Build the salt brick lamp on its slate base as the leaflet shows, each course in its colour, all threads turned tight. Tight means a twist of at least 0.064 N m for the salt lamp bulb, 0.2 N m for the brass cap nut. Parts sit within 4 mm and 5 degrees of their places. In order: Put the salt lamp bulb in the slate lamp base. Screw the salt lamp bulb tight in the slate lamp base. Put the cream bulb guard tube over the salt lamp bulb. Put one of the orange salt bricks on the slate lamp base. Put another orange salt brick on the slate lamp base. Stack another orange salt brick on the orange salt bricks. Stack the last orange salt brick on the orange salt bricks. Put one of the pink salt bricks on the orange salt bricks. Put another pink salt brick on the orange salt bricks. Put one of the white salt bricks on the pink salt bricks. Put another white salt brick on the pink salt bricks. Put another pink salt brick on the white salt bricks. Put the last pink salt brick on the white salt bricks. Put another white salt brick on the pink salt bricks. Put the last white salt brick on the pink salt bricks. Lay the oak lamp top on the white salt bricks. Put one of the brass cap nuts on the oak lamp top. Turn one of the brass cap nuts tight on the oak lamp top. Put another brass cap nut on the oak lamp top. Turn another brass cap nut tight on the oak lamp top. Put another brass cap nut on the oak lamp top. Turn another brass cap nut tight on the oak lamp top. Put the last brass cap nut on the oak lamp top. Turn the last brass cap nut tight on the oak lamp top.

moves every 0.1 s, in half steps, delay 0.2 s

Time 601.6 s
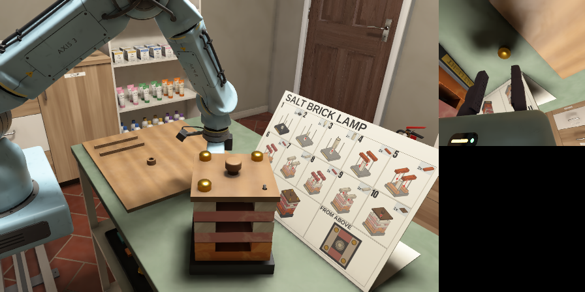C527 R500626446500600500495500600038e467509409

hold
hold
hold
hold
R500512500
R500524500
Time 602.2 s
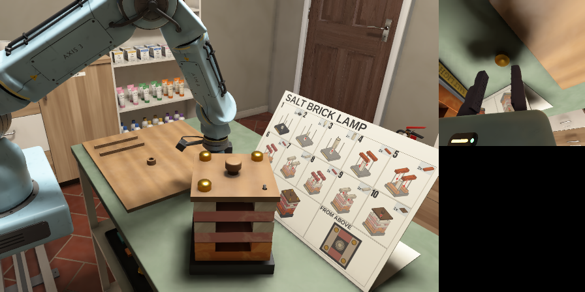C527 R500629446500600500492500600038e468511410

R500532500
R500534500
R500528500
R500518500
R500508500
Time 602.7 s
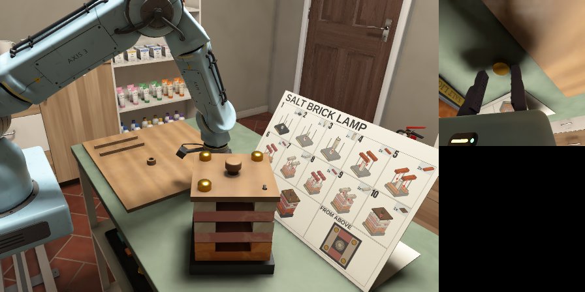C527 R500635446500600500492500600038e471515412

hold
hold
R499500496500500502480
R499502494
R499502494
